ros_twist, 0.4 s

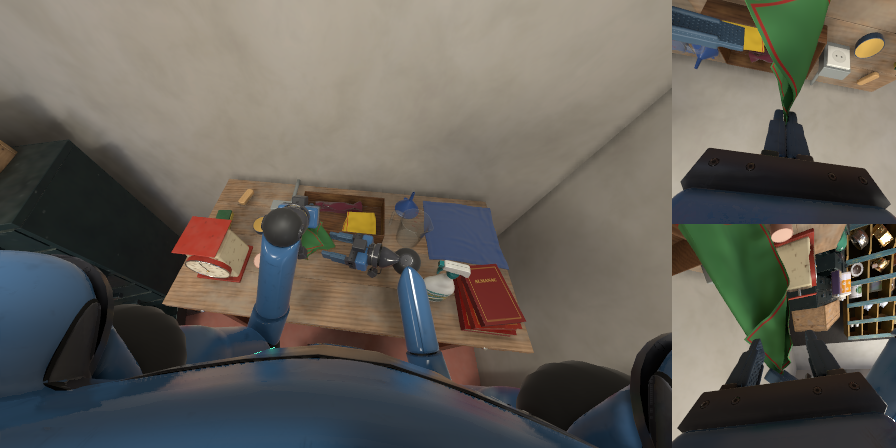R 422 64 279, 22 96 -18, -98 22 0, 58. L 484 134 368, 73 -1 -68, 1 100 0, 6. Base. Camera 101 8 879, 55 7 -83, 12 -99 0

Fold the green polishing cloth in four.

right_twist: {linear: {x: 0.004, y: 0.051, z: -0.006}, angular: {x: 0.00, y: -0.02, z: -0.12}}
right_gripper: {position: 0.058}
left_twist: {linear: {x: 0.000, y: 0.000, z: 0.000}, angular: {x: 0.00, y: 0.00, z: 0.00}}
left_gripper: {position: 0.001}
cmd_vel: {linear: {x: 0.000, y: 0.000}, angular: {z: 0.000}}
